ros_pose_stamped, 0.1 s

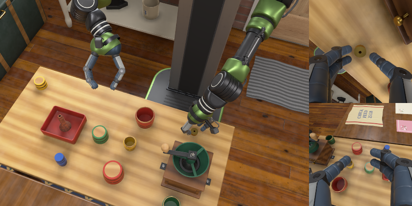R 503 -205 265, 79 21 -57, 26 -97 0, 38, tips 0 -28 145, 12 27 146, -12 27 147. L 441 97 44, 0 0 -100, 73 -69 0, 34, tips 0 26 146, 12 -25 147, -12 -25 147. Base. Camera 927 78 990, -49 -14 -86, -32 95 3
right_pose: {position: {x: 0.5031, y: -0.2053, z: 0.2650}, orientation: {x: -0.879, y: -0.117, z: -0.457, w: 0.061}}
right_gripper: {position: 0.0375}
right_thumb: {thumb_x: 0.0000, thumb_y: -0.0278, thumb_z: 0.1452}
right_index: {index_x: 0.0115, index_y: 0.0269, index_z: 0.1462}
right_middle: {middle_x: -0.0115, middle_y: 0.0267, middle_z: 0.1465}
left_pose: {position: {x: 0.4406, y: 0.0967, z: 0.0436}, orientation: {x: -0.919, y: -0.395, z: -0.002, w: 0.001}}
left_gripper: {position: 0.0341}
left_thumb: {thumb_x: 0.0000, thumb_y: 0.0265, thumb_z: 0.1458}
left_index: {index_x: 0.0115, index_y: -0.0247, index_z: 0.1469}
left_middle: {middle_x: -0.0115, middle_y: -0.0247, middle_z: 0.1469}
base: {forward: 0.0000, left: 0.0000, turn_left: 0.000}

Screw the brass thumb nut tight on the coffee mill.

right_pose: {position: {x: 0.5029, y: -0.2052, z: 0.2651}, orientation: {x: -0.879, y: -0.117, z: -0.458, w: 0.061}}
right_gripper: {position: 0.0377}
right_thumb: {thumb_x: 0.0000, thumb_y: -0.0279, thumb_z: 0.1452}
right_index: {index_x: 0.0115, index_y: 0.0278, index_z: 0.1462}
right_middle: {middle_x: -0.0115, middle_y: 0.0266, middle_z: 0.1465}
left_pose: {position: {x: 0.4406, y: 0.0970, z: 0.0200}, orientation: {x: -0.919, y: -0.395, z: -0.003, w: 0.001}}
left_gripper: {position: 0.0272}
left_thumb: {thumb_x: 0.0000, thumb_y: 0.0215, thumb_z: 0.1459}
left_index: {index_x: 0.0115, index_y: -0.0197, index_z: 0.1469}
left_middle: {middle_x: -0.0115, middle_y: -0.0197, middle_z: 0.1469}
base: {forward: 0.0000, left: 0.0001, turn_left: 0.000}
